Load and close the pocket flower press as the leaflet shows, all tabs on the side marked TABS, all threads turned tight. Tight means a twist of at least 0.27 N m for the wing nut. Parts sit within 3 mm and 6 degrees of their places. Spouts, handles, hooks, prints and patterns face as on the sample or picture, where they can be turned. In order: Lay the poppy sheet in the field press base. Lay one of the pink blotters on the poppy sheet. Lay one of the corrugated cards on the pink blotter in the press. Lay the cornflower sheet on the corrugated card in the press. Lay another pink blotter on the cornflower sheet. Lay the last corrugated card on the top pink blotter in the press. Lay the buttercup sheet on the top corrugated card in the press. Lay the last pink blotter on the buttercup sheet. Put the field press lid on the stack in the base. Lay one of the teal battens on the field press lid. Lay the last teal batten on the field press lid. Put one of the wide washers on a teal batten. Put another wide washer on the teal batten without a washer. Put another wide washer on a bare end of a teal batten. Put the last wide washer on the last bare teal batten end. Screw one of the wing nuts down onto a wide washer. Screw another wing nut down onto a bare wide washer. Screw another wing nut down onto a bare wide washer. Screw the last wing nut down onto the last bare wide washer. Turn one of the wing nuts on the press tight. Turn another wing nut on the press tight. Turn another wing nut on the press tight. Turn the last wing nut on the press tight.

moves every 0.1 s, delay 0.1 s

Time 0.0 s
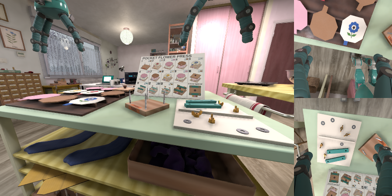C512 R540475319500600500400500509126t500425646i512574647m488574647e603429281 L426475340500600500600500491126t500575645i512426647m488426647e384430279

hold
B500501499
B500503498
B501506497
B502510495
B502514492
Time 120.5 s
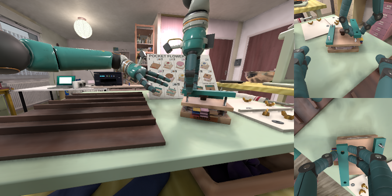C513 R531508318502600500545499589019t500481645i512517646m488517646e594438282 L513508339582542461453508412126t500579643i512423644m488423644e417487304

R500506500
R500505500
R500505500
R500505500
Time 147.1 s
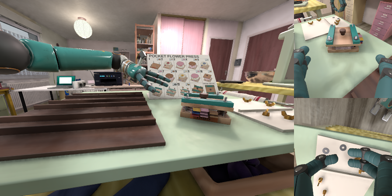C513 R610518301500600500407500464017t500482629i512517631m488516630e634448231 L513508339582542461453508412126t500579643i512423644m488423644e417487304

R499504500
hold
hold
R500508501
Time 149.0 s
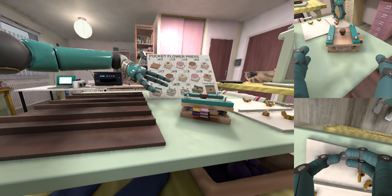C513 R610529301500600501407500463009t500486629i512512631m488512631e634450233 L513508339582542461453508412126t500579643i512423644m488423644e417487304

Rt500503498i500497499m500497499
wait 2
R500497500
R500492500
R500482500
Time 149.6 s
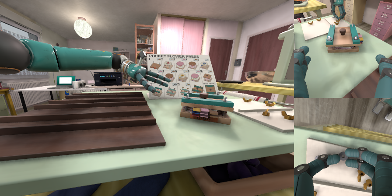C513 R610528301500600500407500463009t500486629i512512631m488512631e634450233 L513508339582542461453508412126t500579643i512423644m488423644e417487304

R500472500
R500461501
R496456503
R482466511
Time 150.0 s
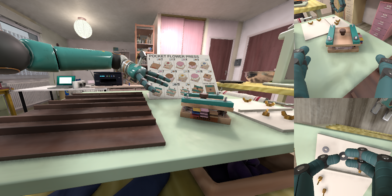C513 R610514301500600501407500463009t500486629i512512631m488512631e634448231 L513508339582542461453508412126t500579643i512423644m488423644e417487304

R467482519
R459493524
R456498525e486500540
R456500525e483499540
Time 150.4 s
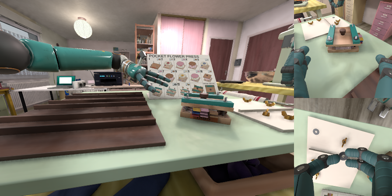C513 R595506310500600500407500463009t500486629i512512631m488512631e631448242 L513508339582542461453508412126t500579643i512423644m488423644e417487304

R456500526
R456501526
R456501525
R456501525
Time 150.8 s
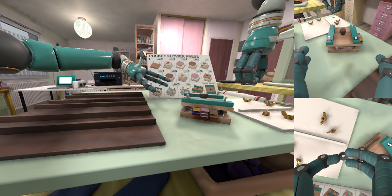C513 R576506322500600500407500463009t500486629i512512631m488512631e622448260 L513508339582542461453508412126t500579643i512423644m488423644e417487304

R459502524e471500533
R470506517
R482510510
R492508504
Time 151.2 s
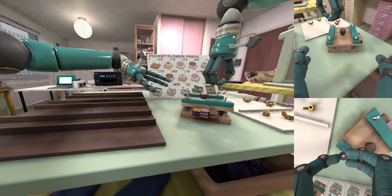C513 R561508330500600500407500463009t500486629i512512631m488512631e611449274 L513508339582542461453508412126t500579643i512423644m488423644e417487304

hold
R500500500
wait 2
R501501499
R502502498
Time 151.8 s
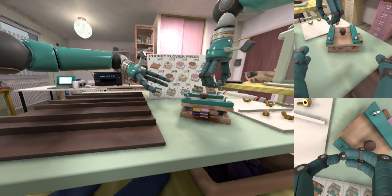C513 R559510331500600500407500463009t500486629i512512631m488512631e609450276 L513508339582542461453508412126t500579643i512423644m488423644e417487304

R503503497
R503503497
R503503498
R503503498
